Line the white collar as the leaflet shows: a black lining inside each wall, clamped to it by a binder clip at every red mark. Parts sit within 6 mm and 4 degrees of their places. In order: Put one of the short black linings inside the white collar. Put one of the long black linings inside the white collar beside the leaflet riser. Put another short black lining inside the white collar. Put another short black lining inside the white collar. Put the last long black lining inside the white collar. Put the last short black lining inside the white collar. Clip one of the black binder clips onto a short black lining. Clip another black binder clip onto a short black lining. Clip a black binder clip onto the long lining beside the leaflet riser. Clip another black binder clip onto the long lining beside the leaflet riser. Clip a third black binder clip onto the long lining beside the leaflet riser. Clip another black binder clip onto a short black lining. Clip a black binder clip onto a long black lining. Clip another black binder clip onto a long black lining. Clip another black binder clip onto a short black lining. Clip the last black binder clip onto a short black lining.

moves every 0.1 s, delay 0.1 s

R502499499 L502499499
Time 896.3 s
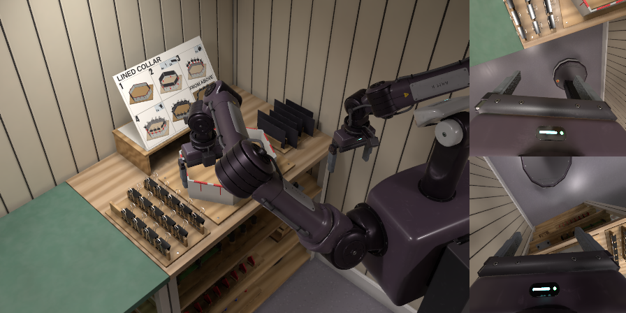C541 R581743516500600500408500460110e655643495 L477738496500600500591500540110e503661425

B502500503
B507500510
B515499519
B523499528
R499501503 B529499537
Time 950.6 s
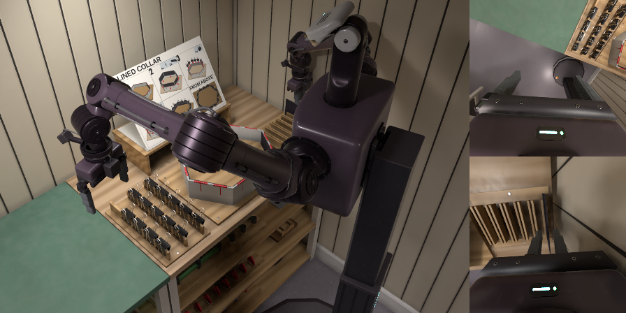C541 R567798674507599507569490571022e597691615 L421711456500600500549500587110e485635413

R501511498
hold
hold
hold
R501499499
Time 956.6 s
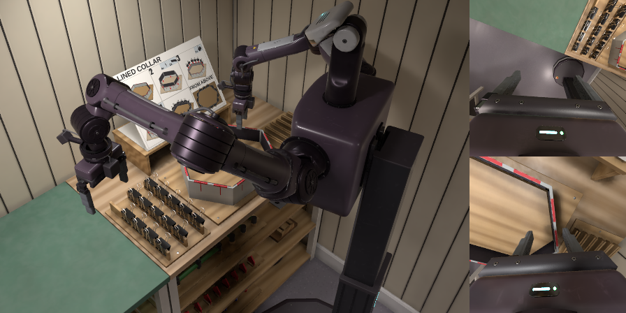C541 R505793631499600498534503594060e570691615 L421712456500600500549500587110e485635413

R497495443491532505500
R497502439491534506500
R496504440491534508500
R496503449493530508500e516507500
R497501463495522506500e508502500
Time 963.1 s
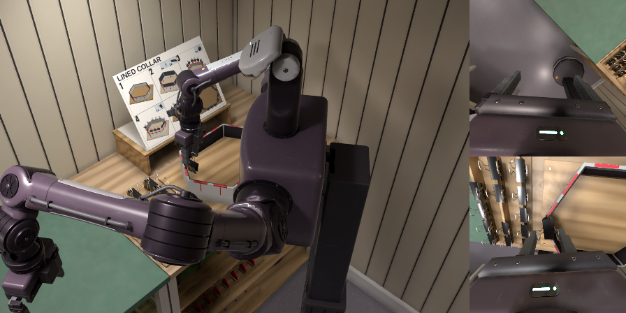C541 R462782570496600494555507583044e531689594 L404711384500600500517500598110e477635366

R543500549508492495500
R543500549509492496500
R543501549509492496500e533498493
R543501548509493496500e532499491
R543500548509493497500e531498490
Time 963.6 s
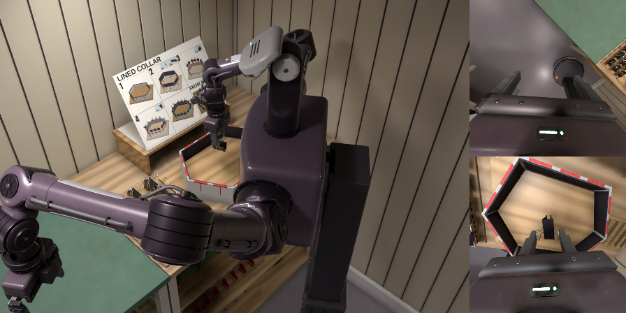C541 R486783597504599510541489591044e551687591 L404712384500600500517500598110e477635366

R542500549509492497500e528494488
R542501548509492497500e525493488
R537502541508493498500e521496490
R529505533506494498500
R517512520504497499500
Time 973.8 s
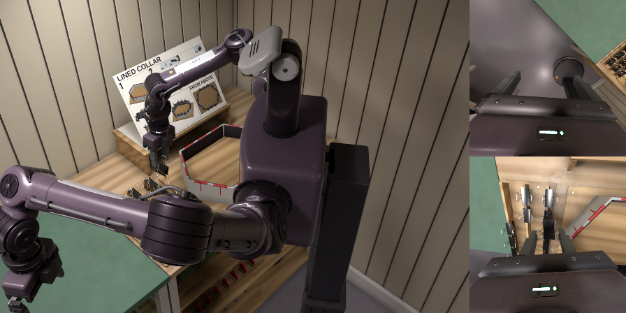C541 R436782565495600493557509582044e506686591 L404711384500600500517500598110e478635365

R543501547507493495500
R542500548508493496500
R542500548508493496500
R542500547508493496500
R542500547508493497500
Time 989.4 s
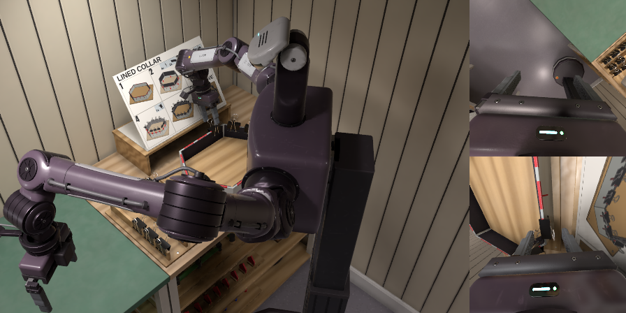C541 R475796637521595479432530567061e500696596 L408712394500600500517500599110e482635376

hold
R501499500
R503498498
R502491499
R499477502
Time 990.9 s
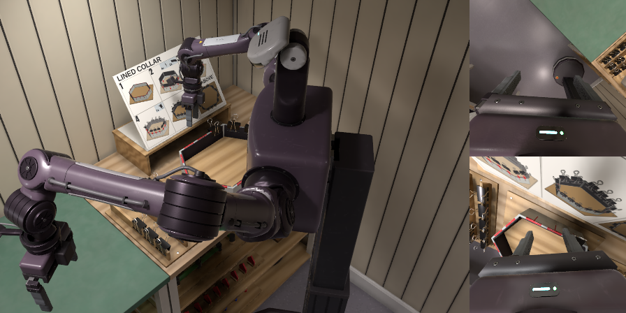C541 R457784621495599486535515593060e524688604 L408711394500600500517500598110e482635376

R482503473504547496500
R482503473503547496500
R483503473503547495500e471501495
R483503473502547494500e467500491
R482502472500547495500
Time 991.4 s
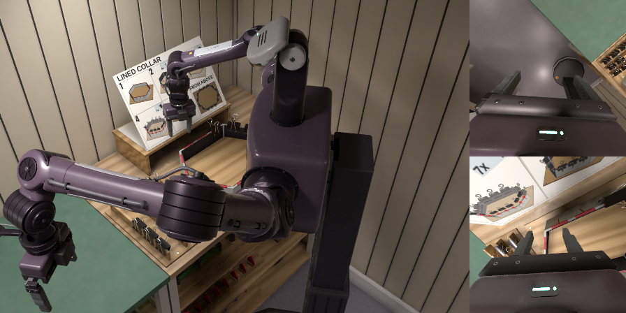C541 R446787606496600499595504531060e517690603 L408711394500600500517500598110e482635376

R484503471499547495500
R484503471499547494500
R483503471498547495500e467505485
R482503471496546496500e471502485
R482502471495546496500e476506486
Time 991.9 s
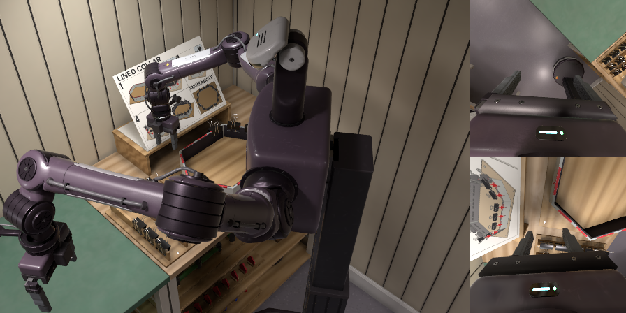C541 R435789591505600497583494445060e501692597 L408711394500600500517500599110e482635375

R482503470495547497500e480505488
R481503470495547498500e486506491
R481502471494547499500e491510494
R481502471494547499500
R480502471494546501500
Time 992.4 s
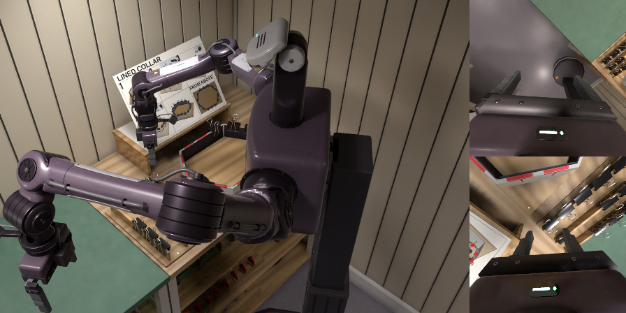C541 R424791575501599483508483402060e493696592 L408712394500600500517500599110e482635376

R479503472494546502500
R482502476495541502500
R486501482497531502500
R492500489498519502500
R497500495499508502500
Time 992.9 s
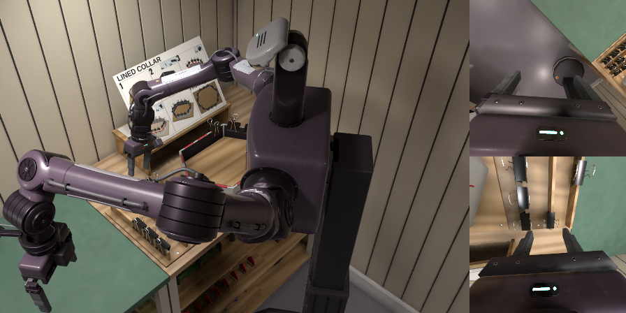C541 R413792561483597480438474426060e494703591 L408712394500600500517500599110e482635375

hold
R502499501500500500500
hold
hold
hold
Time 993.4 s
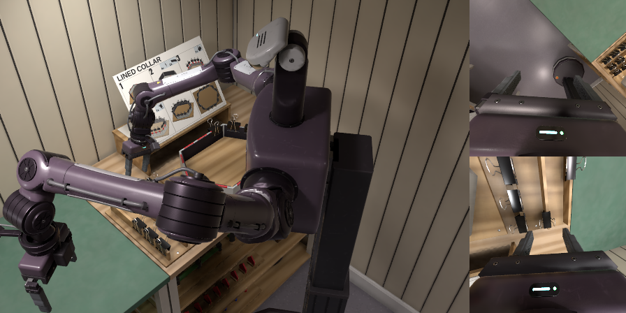C541 R412792560481596480433473431060e495704592 L408712394500600500517500598110e482635376

hold
hold
R502499501
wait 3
R499511497
R497522495
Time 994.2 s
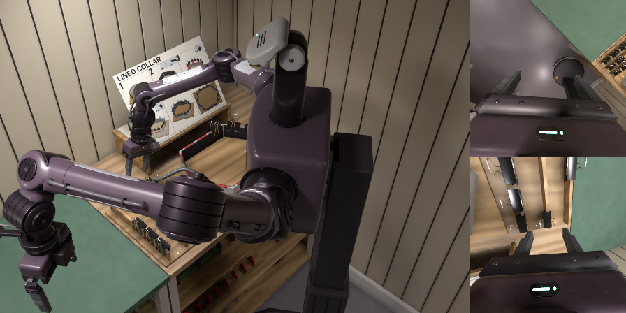C541 R412792560481596480433473431060e495704592 L408712394500600500517500598110e482635376

R496527494
R495526494
R496523494
R498519495500500500463
R500510497
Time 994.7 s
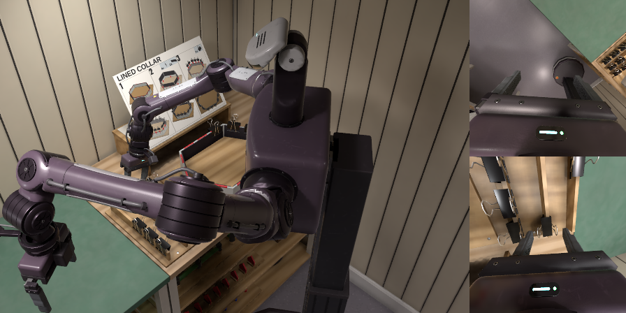C541 R409806557481596480433473431060e490710587 L408712394500600500517500598110e482635376

hold
R501499500500500501500
hold
hold
hold
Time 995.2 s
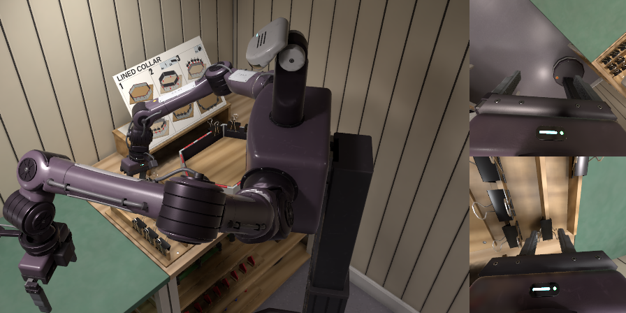C541 R409809557481596480433472431042e490712585 L408712394500600500517500599110e482635375

hold
R501497500
R501484500
R501469500
R502457501e500482507
R505452502500499499500e502478508
R514456511502491498500
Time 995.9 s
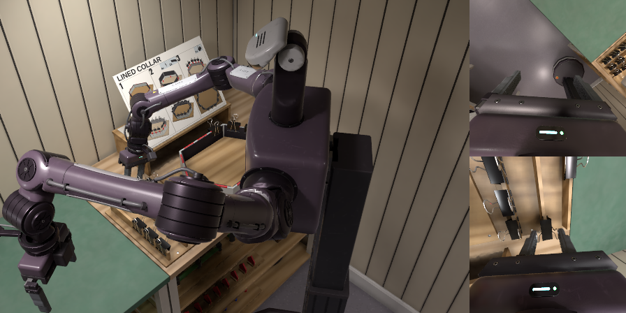C541 R409800557481596480433472431043e491707589 L408712394500600500517500598110e482635375

R526466522505483496500
R537481533508476494500
R545493541510470494500e514482511
R548499544511468495500e518482512
R547501544512468496500e523486512
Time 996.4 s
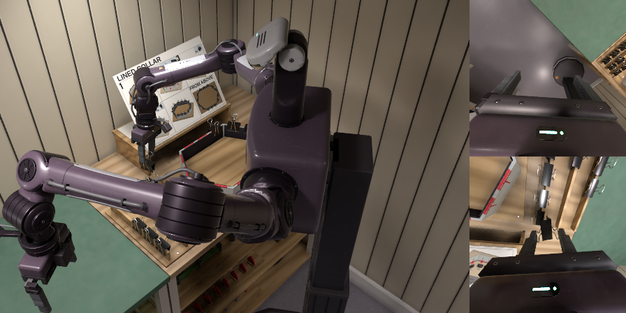C541 R424782570494599487460486409043e499696596 L408712394500600500517500598110e482635375

R547502544512468498500
R545501544512468500500
R544501543512468501500
R544501543513468502500
R543501542512468504500
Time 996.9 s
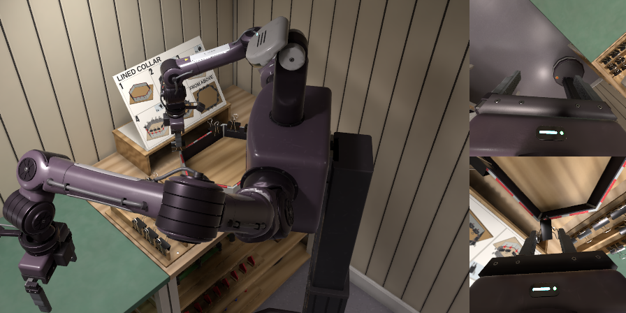C541 R449783595498600508521509403043e520690603 L408711394500600500517500599110e482635375

R541501541510468506500
R535503535509473506500
R527506527507479505500
R516512516504487503500
R506516505502494502500
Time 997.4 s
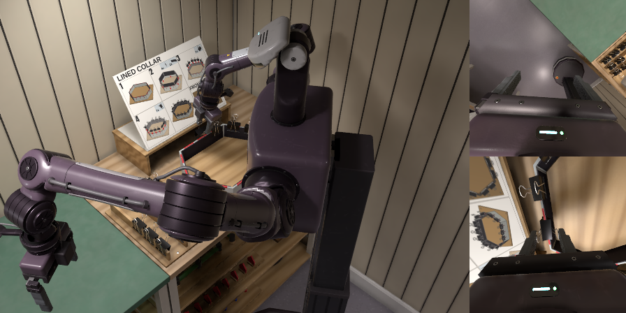C541 R470785615480596521565529430043e551688602 L408711394500600500517500599110e482635376

R501511501
hold
hold
hold
hold
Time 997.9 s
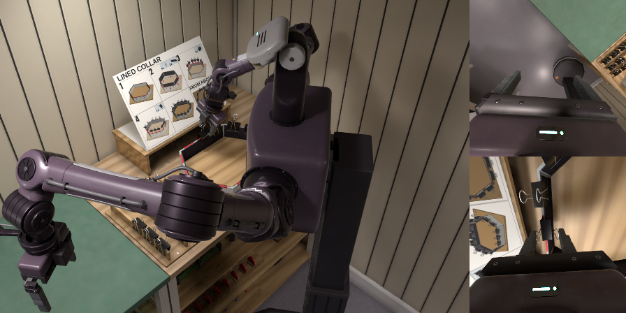C541 R471790617478595522568531434044e553687602 L408712394500600500517500598110e482635376

hold
R499499498
hold
hold
R501499499
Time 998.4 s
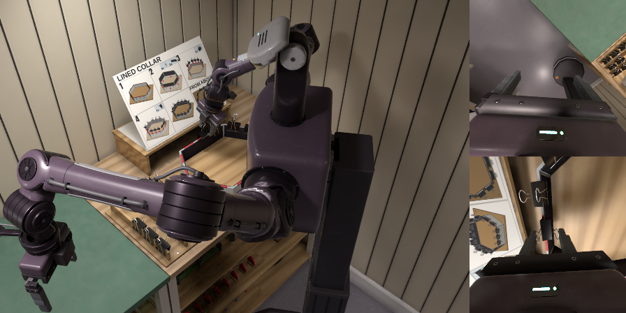C541 R471790617478595522568531434044e553687602 L408712394500600500517500599110e482635376

hold
hold
R501501499
R500503500
R499503502
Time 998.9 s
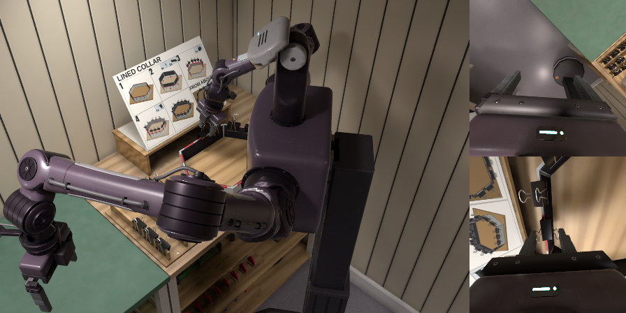C541 R471790617478595521568531434044e552687602 L408711394500600500517500599110e482635376

R497501503500500499500
R496498504497500496500
R493496506494500494500
R491497509491500491500
R490498509490500490500
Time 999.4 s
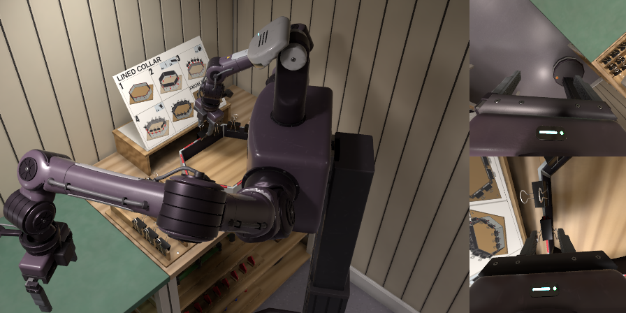C541 R469791619484598516570522432041e547688603 L408711394500600500517500598110e482635376

R493499506494500494500
hold
hold
hold
hold
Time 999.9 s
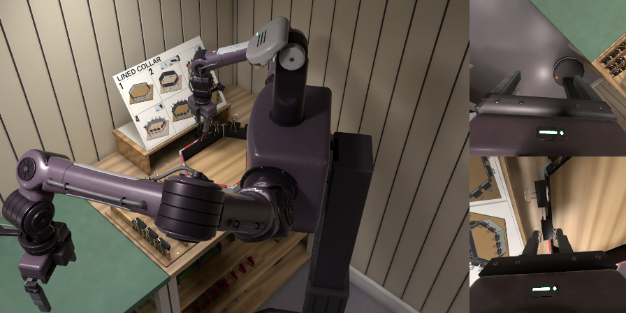C541 R467790621495600505571507430035e537690604 L408712394500600500517500598110e482635376

hold
R495503505495500494500
R491507508489500488500
R491510507488500486500
R495513504488500487500e437511485
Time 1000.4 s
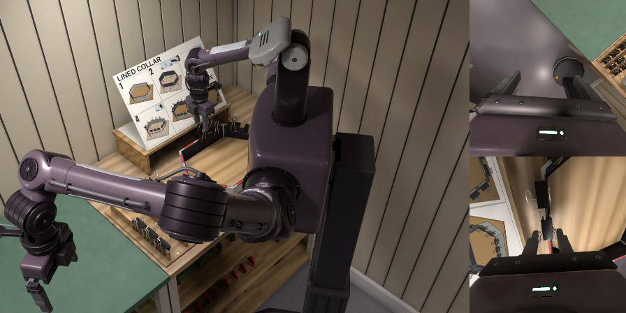C541 R466792622505600495571493430035e526692604 L408711394500600500517500599110e482635376

R497511503490500490500e441509480
R495503505495500495500e456508481
R494499506500500499523e473506488
hold
R496499504502500502500
